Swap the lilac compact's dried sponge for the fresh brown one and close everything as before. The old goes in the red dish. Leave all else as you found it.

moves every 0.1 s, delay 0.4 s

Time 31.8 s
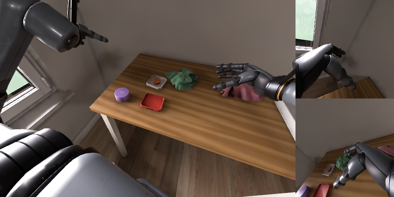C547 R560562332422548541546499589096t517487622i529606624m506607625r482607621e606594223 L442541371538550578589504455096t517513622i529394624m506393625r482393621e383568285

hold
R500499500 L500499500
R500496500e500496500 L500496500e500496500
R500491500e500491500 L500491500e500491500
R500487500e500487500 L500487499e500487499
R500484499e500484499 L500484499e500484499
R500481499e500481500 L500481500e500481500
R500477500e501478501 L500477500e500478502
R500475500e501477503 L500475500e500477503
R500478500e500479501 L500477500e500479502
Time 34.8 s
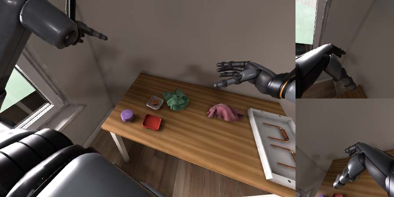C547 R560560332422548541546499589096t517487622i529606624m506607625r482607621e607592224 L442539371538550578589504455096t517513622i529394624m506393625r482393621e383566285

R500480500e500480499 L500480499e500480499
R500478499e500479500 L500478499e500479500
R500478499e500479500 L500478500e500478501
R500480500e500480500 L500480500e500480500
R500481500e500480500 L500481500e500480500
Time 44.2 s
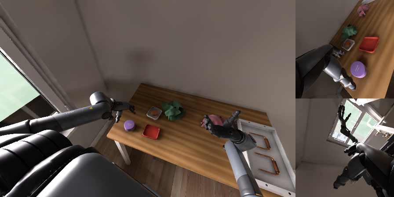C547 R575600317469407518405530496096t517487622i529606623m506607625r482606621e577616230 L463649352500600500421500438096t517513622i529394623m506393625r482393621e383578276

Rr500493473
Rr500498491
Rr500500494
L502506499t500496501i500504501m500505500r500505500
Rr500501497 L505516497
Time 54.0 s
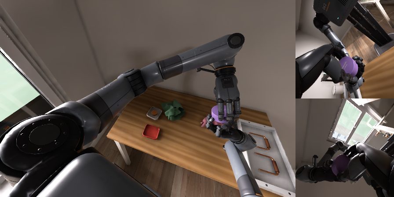C547 R575600317469407518405530496063t516509624i527588625m506589624r487540564e577616230 L571592318531593482524511596063t517492624i527414625m506412625r485421621e483568332

Ri498471496r500500497 L500499500497493501500
L499499500496489502500
L500499500496487502500
Rm500471493r500501499 L500499499496486503500
L501499499495484503500r501508499e486504504
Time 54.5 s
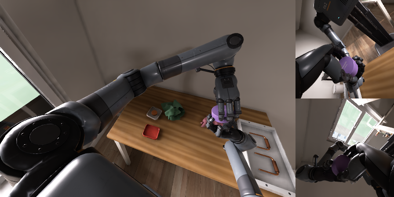C547 R575600317470406518405530496063t517508624i527587625m506588624r487540559e577616230 L571592319531593481519513597063t515492624i527414625m506412625r485421621e481568332

L501499499494483503500
Rm500473493r500501499 L501499500493481503500t513445482
L501499500493479504500r500503500
L500499500492476505500r499500500
Rt501556481r500501499 L500499500491472505500r500498500
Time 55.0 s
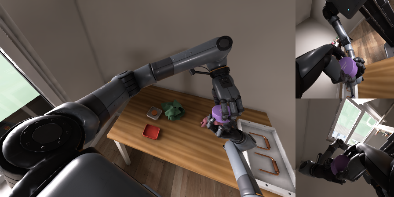C547 R575600316470406518405530494063t520508624i527587625m506587624r487541557e577616231 L571591318531593482493521598063t513493623i527415625m506412625r485422621e475571334

L500500500490469505500e469506503
L500500500490468506500r500501500
L500500501490467506500t507445482r500506499
L501500501490466506500
L501500501489466507500r500499500
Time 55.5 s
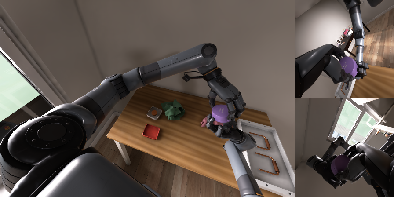C547 R575600317470407518405530495063t517508624i527587625m506587624r486542556e577616230 L572591318532593482449533580063t518493624i527414625m506413625r485422621e462575335

L500501502489467507500r500496500
L500501502490467506500
L501500501490466506500t505445482r500501500
L501500501489466507500r501507499
L501500501490466507500e507516495
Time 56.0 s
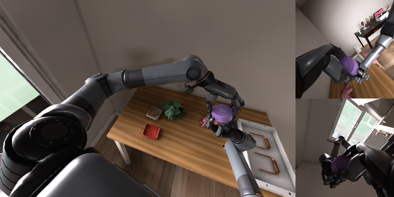C547 R575600317470407519405530496063t517508624i527587625m506587624r486543556e577616230 L572591319531593482411535528063t519493624i527414625m506413625r485423621e448574335

L501501502490466507500r500499500
L501501502490466506500t505444482r500496501
L500500502490466506500
L500500503490466507500m500519496r500501500
L500500503490466507500r500506499
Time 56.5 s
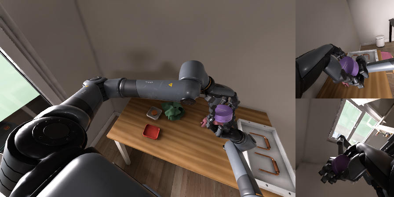C547 R575600317470407519405530496063t517508624i527587625m506587624r486543556e577616230 L572591318531593482410523464063t518493624i527414625m506413625r485425620e448579333

L500500503491466507500
L500500503491466507500m500520496r500499500
L500500503490466508500r500496500e535498495
L499500502490467508500e532490497
L499500502492471507500r500503500e525482501
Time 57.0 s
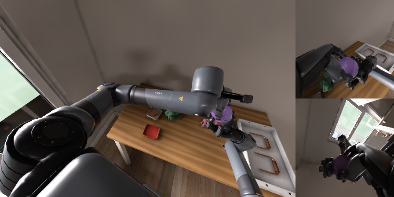C547 R575600317469407519405531495063t517508624i527587625m506587624r486543556e578616230 L572590319532593482446502416063t517493624i527415625m506413625r485424621e462583331

L498500503494476506500r501508499e517477504
L498500503496482504500e511481504
L498500503497488503500r500497500
Le504494501
L499500502500498502500
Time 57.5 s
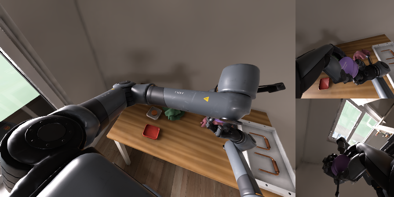C547 R575600317469407519405530496063t517508624i527587625m506588624r486543556e577616231 L572591319531593481498481402063t516493623i527415625m506413625r485424621e476577331

Li497534492r500506499
hold
Rt504553483i498473497 Lt506456491i498526496m500515497r500505499
Rt504549485i498475497m500474494 Lt502484500i499509500m500505500r500499500
Rt503546488i499477498m500476495 Lt500501500i500499500m500499500r500496500
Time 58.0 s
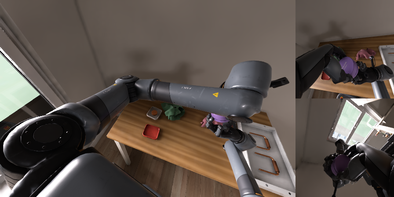C547 R575600317469407519405530495063t517508624i527587625m506588624r486543556e577616230 L572591319532593481508478403063t516493623i527415625m506413625r485422621e478574331

Rt503544489i499478498m500477495 Li500498500m500498500r500495501
Rt503542490m500478496 Lt500500499i500497500m500497500r500495500
Ri499480499 Lt500499500i500497500m500497500r500496500
Rt503540491i499480499m500479496 Lt500503500i501495500m500494500r499493500
Ri499480499 Lt501508500i501490500m500490500r499488500
Rt502539492i499480499 Lt501512499i501488500m500486499r499484500
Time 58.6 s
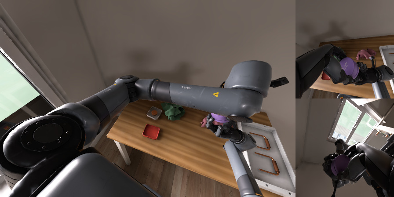C547 R575600317469407518405530496063t517508624i527588625m506588625r486543556e577616230 L572590319531593482509478403069t516498623i527413625m506412625r484420621e478574331

Rt502538492i499480499 Lt501508500m500490500r499488500
Ri499480499 Lt501502501m500496500
Lt500497501i500501500m500502500
Li500502500m500504500
hold
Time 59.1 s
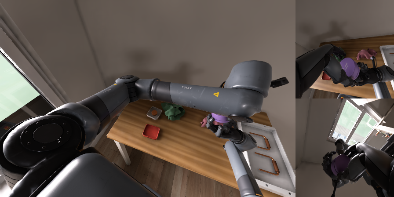C547 R575600317469407518405530496063t516508624i527588625m506588625r486543556e577616230 L571591319531593482509478403094t516509622i528400625m506398625r483403621e478574331

L500500500501501500500t500499500
Rt505538492i499481499m500479496 L500500500502505499500e493492505
L500500500504511498500e486486509
L499500500506518496500
L499500500507525495500
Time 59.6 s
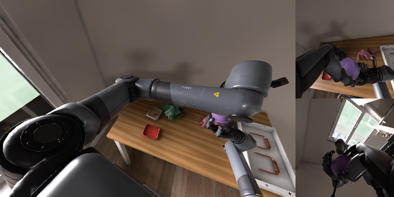C547 R575600317469407518405530496063t515508624i527588625m506588625r486543556e577616230 L571591319530594482508479403089t517506624i528401625m506400625r483401621e478574331

L500500500510534494500
L500500500513541492500
L500500500514545491500
L500500500514546491500
L500499499514546491500
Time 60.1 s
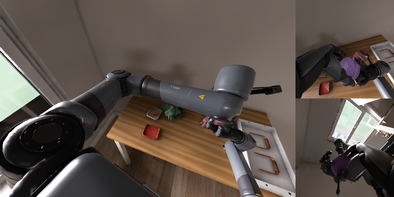C547 R575600317469407518405530496063t517508624i527588625m506588625r486543556e577616230 L572591319530594482468493406088t517506624i528401625m506400625r483401621e466571336

L500499499514545491500
L500500500513542491500
L500499500512540491500
L500499500511538492500
L500499500511536493500
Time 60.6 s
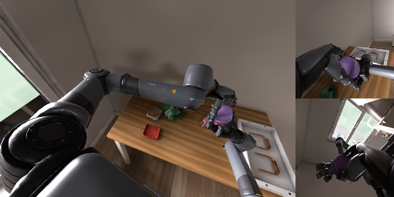C547 R575600317469407518405530496063t517508624i527588625m506588625r486543556e578616230 L572591319530594483410522463088t517506624i528401625m506400625r483401621e447569337

L500499500511536493500e515496502
L500498498512539493500
L500498498513543492500
L500499498514545492500
L500499499514546492500e544503497
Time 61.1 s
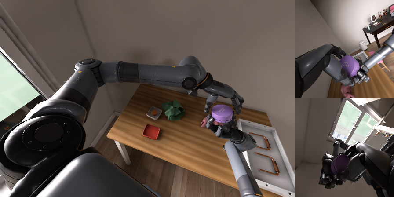C547 R575600317469407518405530496063t517508624i527588625m506588625r486543556e577616230 L572591319532593483414536535088t517506624i528401625m506400625r483401621e447562338

L499499499515546492500
L499499499515546492500
L499500499512538493500
L499500500509527495500e526488495
L499500501506518498500
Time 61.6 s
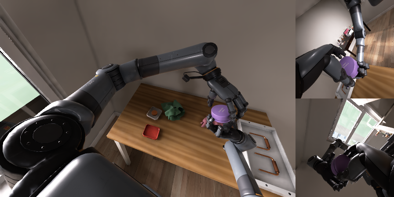C547 R575600317469407518405530496063t517508624i527588625m506588625r486543556e577616230 L571591319532593482475527593088t517506624i528401625m506400625r483401621e467565337

L499499501504511499500
L499500500503505499500
L500500499501502500500
hold
hold
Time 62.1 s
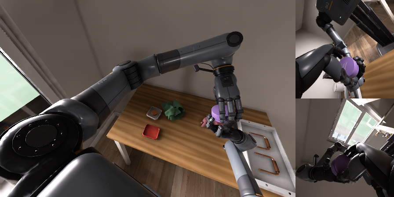C547 R575600317469407518405530496063t517508624i527588625m506588625r486543556e577616230 L571591319531593481523512597088t517506624i528401625m506400625r483401621e480561334

Lt500498500i500502500m500502500r500503500
Lt500495500i500505500m500504500r500505500
Lm500504500r500505500
Lt500496500i500505500m500505500r500505500
Lt500496500i500505500m500505500r500505500
Lt500496500i500505500m500505500r500505500
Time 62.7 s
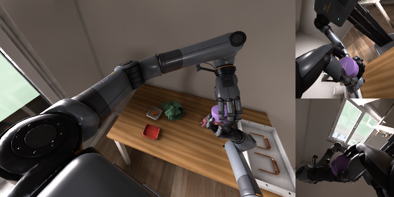C547 R575600317469407518405530496063t517508624i527588625m506588625r486543556e577616230 L571591318531593481525511596084t517504624i528403625m506402625r483404621e481561334

Lt500496500i500505500m500505500r500505500
Lt500496500i500505500m500505500r500505500
Lt500496500i500505500m500505500r500505500
Lt500501500i500501500m500505500r500505500
Lt500490500i500505500m500502499
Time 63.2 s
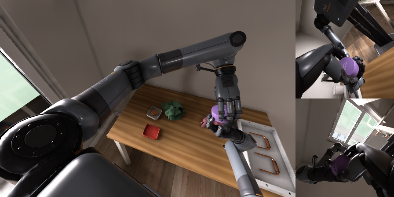C547 R575600317469407518405530496063t517508624i527588625m506588625r486543556e577616230 L571591318531593481524511596070t517497624i527411625m506409625r484411621e481561334

Lt501477499i499511500m500505499
Lt502465496i499518499m500508499
Lt502468496m500509499
L500499500500499500500t502468495i498520498m500512498r500502500
L500499500499495501500
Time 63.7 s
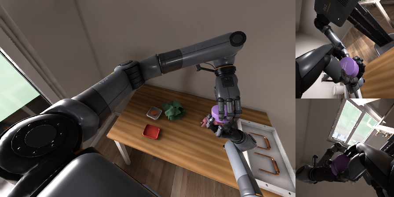C547 R575600317469407518405530496063t517508624i527588625m506588625r486543556e577616230 L571591318531593481524511596066t517495624i527413625m506412624r484417621e481561334

L500499499497490502500
L500499499494483503500t504469496
L500499500492477504500
L500500500491472505500
L500500499490468506500e468506506
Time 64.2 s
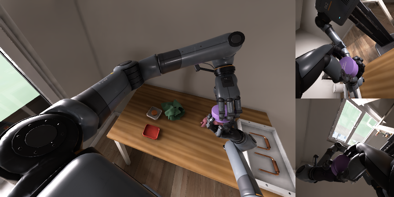C547 R575600317469407518405530496063t517508624i527588625m506588625r486543556e577616230 L571591318531593482517514598064t515493623i527413625m506412624r484419621e479561334

L500499499489467506500
L500499499489467506500
L501500500489466506500
L501500500489466506500e468491503
L501500501490467506500
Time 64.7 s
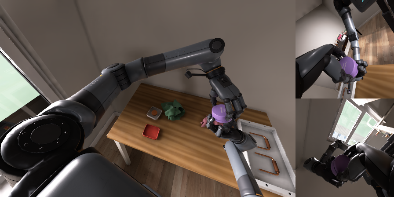C547 R575600317469407518405530496063t517508624i527588625m506588625r486543556e577616230 L571591318531593482464529589064t516493624i527414625m506412624r484419621e464565337

L501500501490467506500
L501500501490466506500
L501500501489466506500e484490499
L501500500489466506500
L501500500489466506500
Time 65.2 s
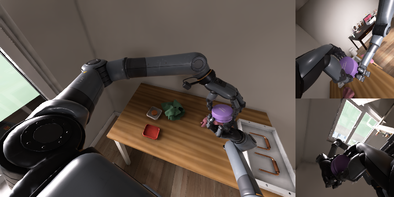C547 R575600317470407519405530496063t518508624i527587625m506587625r486543556e578616230 L572590318531594483417535543064t517493624i527414625m506412624r484419621e449560338

L501500501490466506500
L501500501490466506500
L501500501490466506500
L501499502490465506500
L501500502490465506500t504468495m500511499
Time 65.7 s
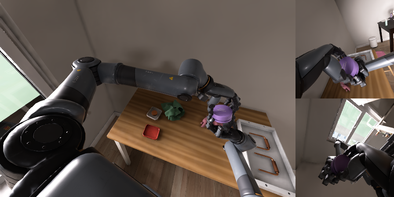C547 R575601317469407518405530496063t518508624i527587625m506587625r486543556e578616231 L572591318531594482406527480064t516493624i527414625m506412624r484419621e445561338

L501500502490466506500
L501500502490466507500
L500500501490466507500e534498499
L500499501490466507500
Rt500539492i499481499m500481496 L499499501490466507500
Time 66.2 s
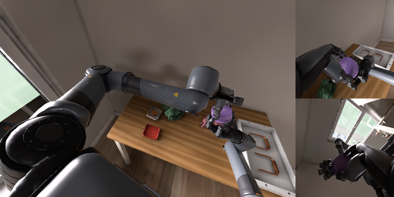C547 R575601317469407518405530496063t519508624i527588625m506587625r486543556e578616231 L572591318531593482435508425064t516494624i527414625m506412624r484419621e455568337

L499498501491470506500e529495495
L499499500492476506500e521484498
L499499501495483505500e516481499
L499498501497488503500e508487500
L498497502498493502500e503488501
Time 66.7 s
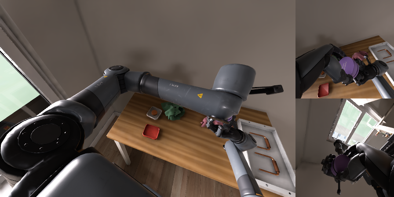C547 R575600317469407518405530496063t517508624i527588625m506588625r486543556e577616230 L572590318532593482489485402064t517494623i527414625m506412625r484419621e471566336

L498495502
L497493502e498488502
Rt505538492i499481498m499479496 L497493501e498486502
L498495500e497487502
Le499490501
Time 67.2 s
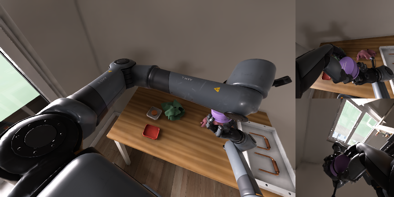C547 R575600317469407518405530496063t515508624i527588625m506588624r486543556e577616230 L571589319531593483509479403064t517493623i527414625m506412625r484419621e476559336

L500499500
hold
hold
Re499500500 L495491503500501500500e493488502
L489485507501504500500e484479504
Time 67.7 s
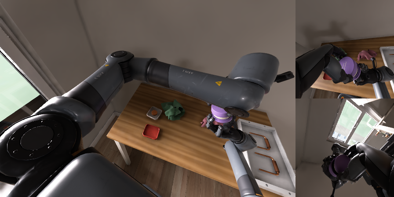C547 R575600317469407518405530496063t516508624i527588625m506588624r486543556e577616230 L570587319530594483509479403064t517493623i527414625m506412625r484419621e474553337

L479493516503514499500e465487506
L471507524504524499500e446504508
L465515529505528499500e437514503
L463517528505529499500
L459517522505529500500
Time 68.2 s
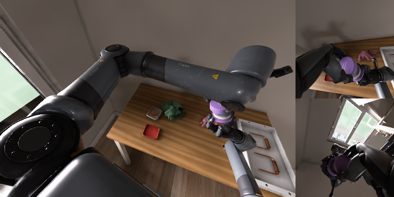C547 R575600317469407518405530496063t516508624i527588625m506588624r486543556e577616231 L566583323529594482499481402064t517493623i527414625m506412625r484419621e466548339

L457516515506528500500
L459520507506527499500
L466524502505527499500t505468496
L484533503505528500500
L502540505505529500500
